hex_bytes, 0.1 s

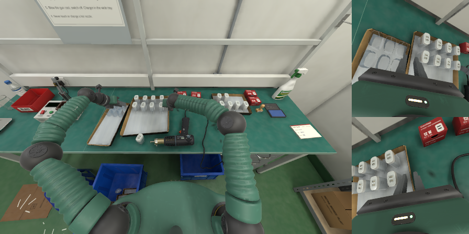R -49 645 601, -16 80 58, 98 17 2, 22. L -381 609 581, 24 82 53, 97 -25 -5, 22. Base. Head 0 52. Camera 1451, 0 79 61, 100 0 0

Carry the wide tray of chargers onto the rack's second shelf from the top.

802802862800800800CD280080580E800800800CC0800800800800800
